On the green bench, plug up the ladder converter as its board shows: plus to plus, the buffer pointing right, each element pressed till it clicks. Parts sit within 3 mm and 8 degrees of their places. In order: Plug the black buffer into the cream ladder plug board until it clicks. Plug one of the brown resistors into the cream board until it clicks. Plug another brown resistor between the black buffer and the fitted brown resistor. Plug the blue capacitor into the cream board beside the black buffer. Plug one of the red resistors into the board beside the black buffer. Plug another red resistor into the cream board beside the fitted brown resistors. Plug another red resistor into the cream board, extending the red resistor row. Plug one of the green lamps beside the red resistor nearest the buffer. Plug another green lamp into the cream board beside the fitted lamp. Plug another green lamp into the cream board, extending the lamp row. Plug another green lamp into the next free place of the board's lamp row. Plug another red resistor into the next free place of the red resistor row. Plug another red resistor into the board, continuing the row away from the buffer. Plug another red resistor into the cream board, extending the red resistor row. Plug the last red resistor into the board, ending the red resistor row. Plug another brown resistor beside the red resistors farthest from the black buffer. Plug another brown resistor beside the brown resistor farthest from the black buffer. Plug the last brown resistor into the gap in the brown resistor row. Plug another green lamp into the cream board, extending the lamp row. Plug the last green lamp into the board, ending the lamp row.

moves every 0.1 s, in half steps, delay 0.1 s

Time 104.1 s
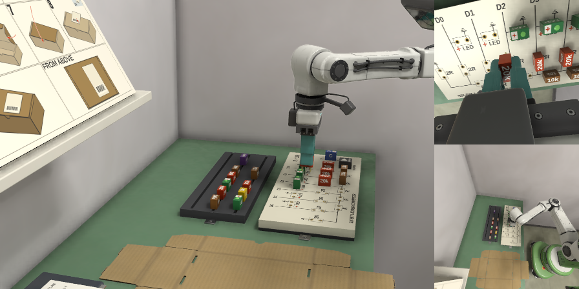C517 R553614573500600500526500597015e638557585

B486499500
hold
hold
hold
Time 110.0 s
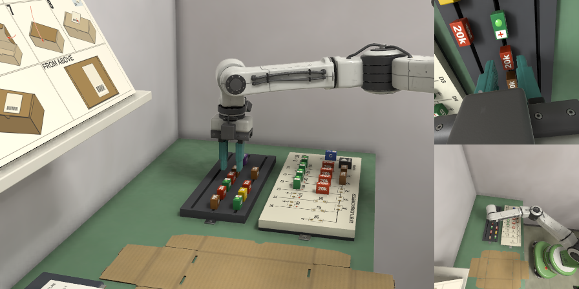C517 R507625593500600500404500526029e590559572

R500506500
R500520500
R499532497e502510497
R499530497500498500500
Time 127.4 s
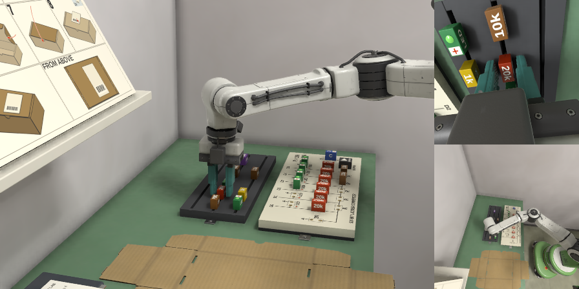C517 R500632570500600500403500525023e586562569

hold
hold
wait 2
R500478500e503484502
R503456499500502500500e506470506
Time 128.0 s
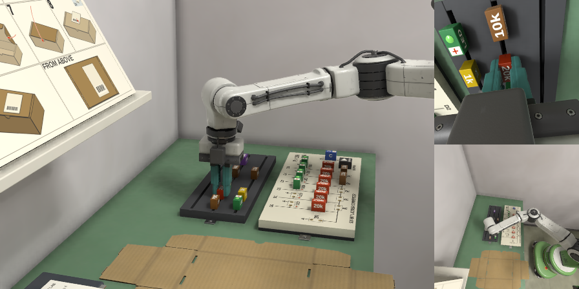C517 R500632570500600500403500525015e586562569

R514442492500512500500e513464513
R529444480500526500500
R554456460500550500500
R578474444500572500500e565486535
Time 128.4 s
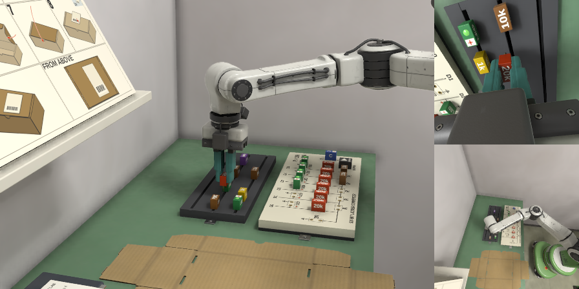C517 R503621568500600500406500534015e589555572

R595490436498584499500e573492535
R597498433498588499500
R600502432498590499500
R600500427498590499500e563510520
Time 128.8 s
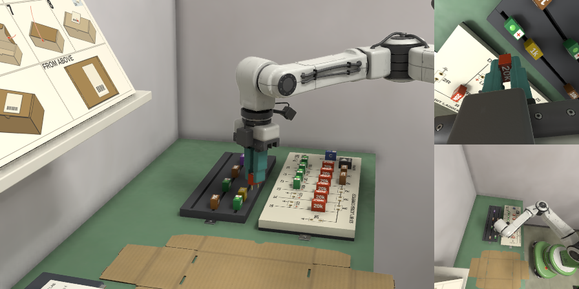C517 R521618555500600501440499580015e604554579

R600504427498590499500e562512517
R597512433498588499500e556516513
R581524444498574499500e542524507
R554536460498550499500e528532503
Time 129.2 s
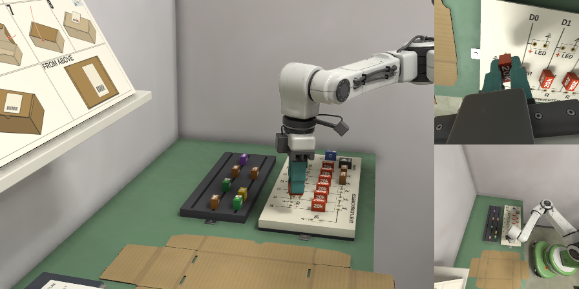C517 R542619540499600501501499600015e617556583

R530532478498528499500e516528500
R512518491e503510499
hold
R501498498500500500500
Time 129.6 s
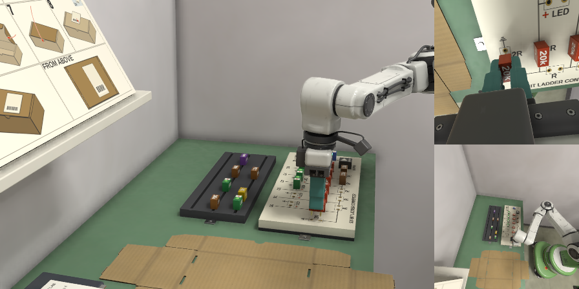C517 R550625535500600500526500597015e621561583

R500498500
hold
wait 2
R500502500
hold
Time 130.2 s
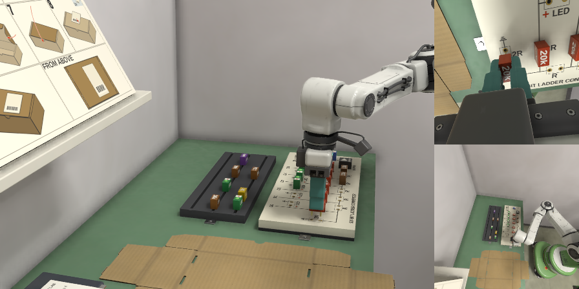C517 R550625534500600500526500597015e621561583

hold
hold
R500508500
R500516500
R500520500
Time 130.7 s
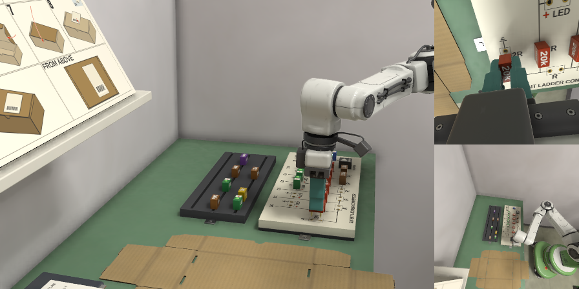C517 R550625535500600500526500597015e621561583

R500520500
R500524500
R500524500
R500526500
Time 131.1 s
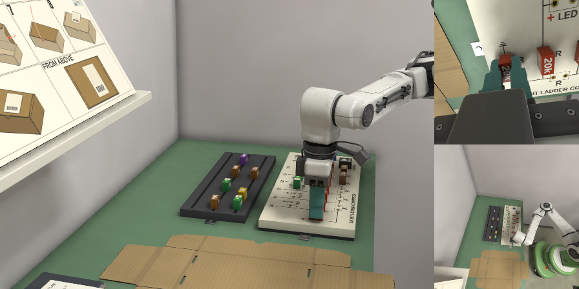C517 R550630535500600500526500597015e621564583

R500534500
R500528500
R500520500
R500508500
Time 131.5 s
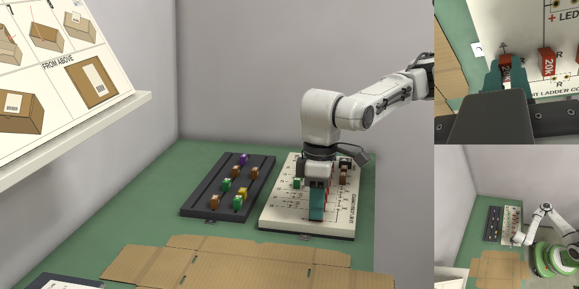C517 R550630534500600500526500597015e621565582

R500500500
R500498500
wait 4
R500496500
hold
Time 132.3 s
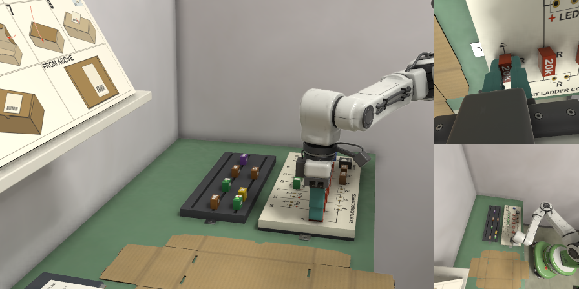C517 R550630534500600500526500597015e621565582

hold
R500500500
hold
hold
hold
R500500500500500500514
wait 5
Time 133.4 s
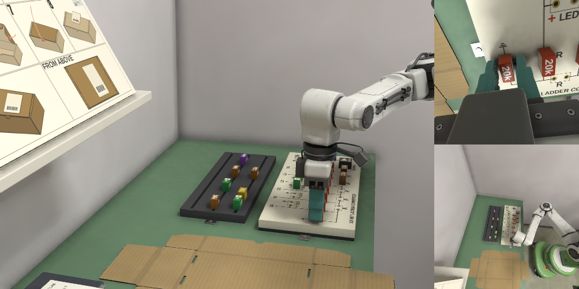C517 R550630534500600500526500597029e621565582

R500492500
R500474500
R495462501500496500500
R482464506500486500500
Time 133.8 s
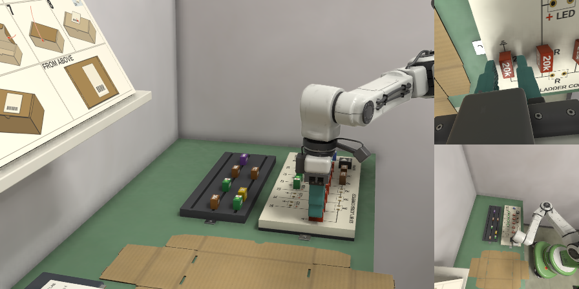C517 R550627535500600500526500597029e621564583

R460476516500466500500
R432488527500440500500
R408496536500420500500
R392498542500408500500e425480480
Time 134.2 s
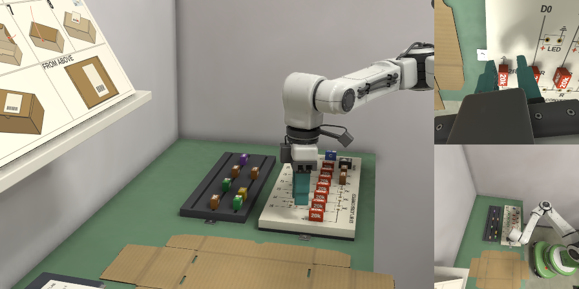C517 R539623539500600500494500600029e615559582

R389500545500404500500e420478475
R390500543502404501500
R392498542502404501500
R395498542501408503500
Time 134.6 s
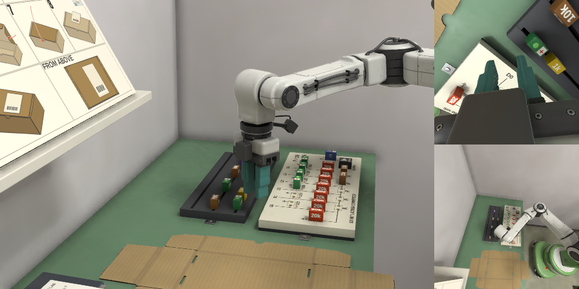C517 R516623548501600500431501572029e599556577

R403502540501414503500e429498459
R429510529502436501500e445502464
R456516518502460501500e462506474
R480514509502480501500
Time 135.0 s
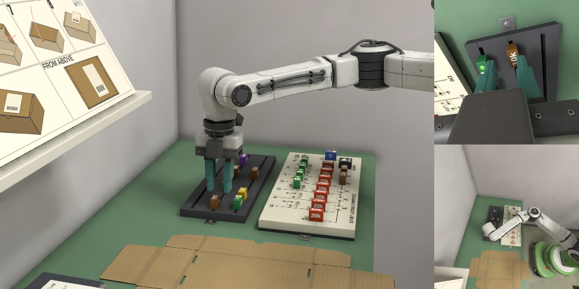C517 R498624555501600500404501527029e583556568

hold
hold
hold
hold
R500516500
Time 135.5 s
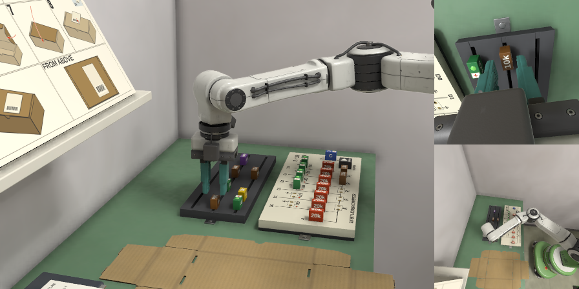C517 R496625556500600500402500521029e581557567

R500532500500498500500
R501534498
R501522498
R500510500
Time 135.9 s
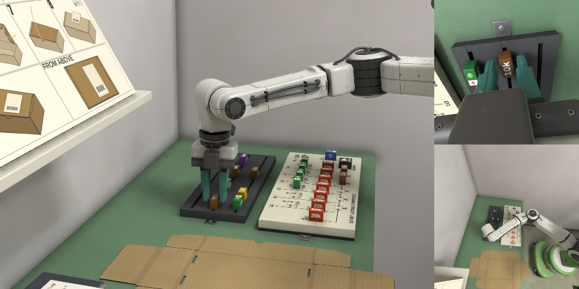C517 R497630556500600500402500520029e581560566

hold
R500500500
R500500500500500500471
hold
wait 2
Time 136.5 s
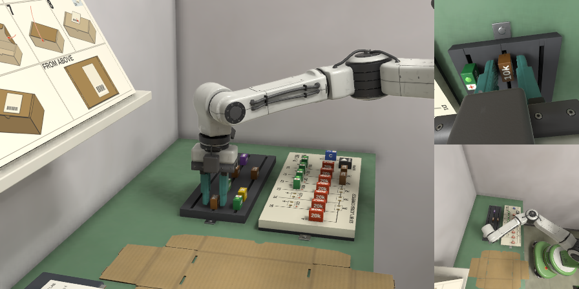C517 R496632556500600500402500520029e581561566

hold
hold
hold
hold
R500478500
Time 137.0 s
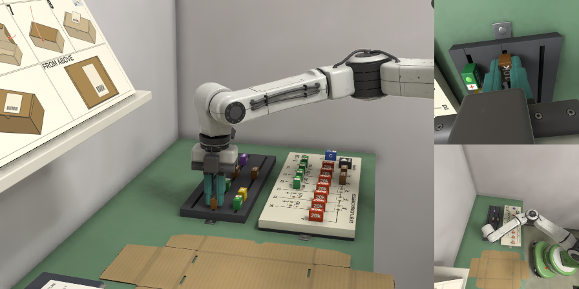C517 R497632556500600500402500520015e581561566

R503456499
R514442499e517462515
R532442498500502500500
R561456495
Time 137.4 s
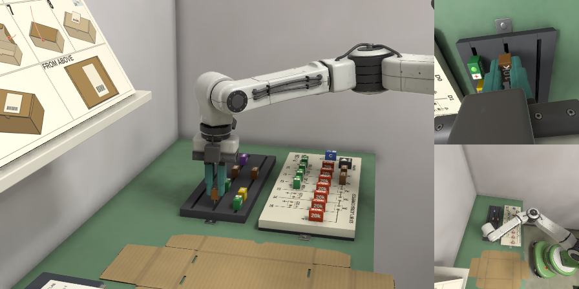C517 R498624556500600500402500520015e583556568

R590474494498502499500
R610488492498502499500e596490549
R620496491498504499500e601488545
R625500491
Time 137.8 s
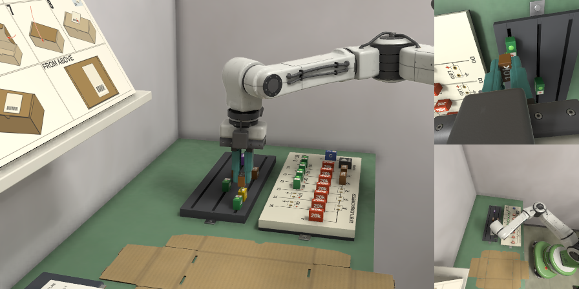C517 R515618554499600500402499522015e598552577

R625502491498502499500
R625500491498504499500
R625502491e609494517
R617510492499502497500
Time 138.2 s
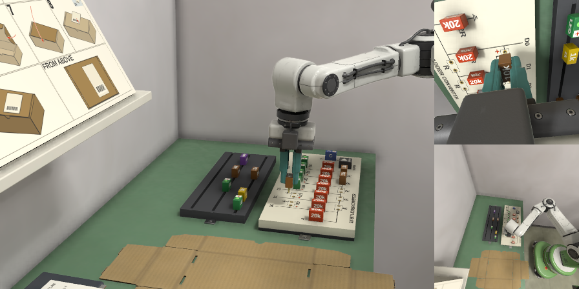C517 R541618553499600500403499524015e622552584

R604520491501502498500
R574530494500502500500
R547532496
R523522497
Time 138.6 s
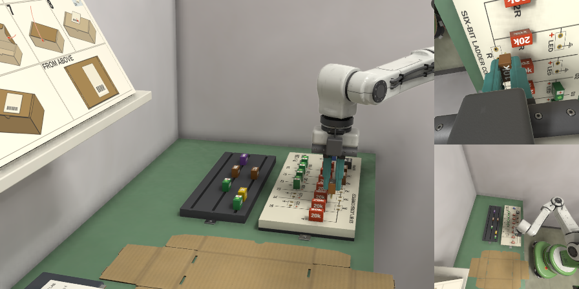C517 R562621551499600500403499526015e641554584

R507508500
hold
hold
R500508500
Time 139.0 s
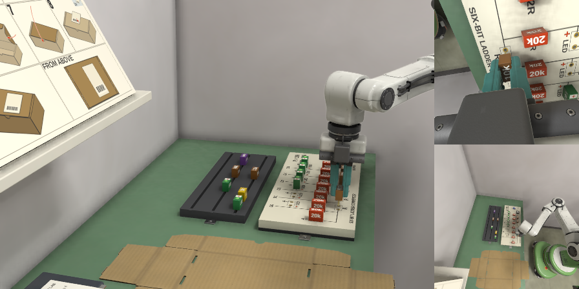C517 R565624551500600500403500526015e644556584

R500516500
R500522500
R500522500
R500524500
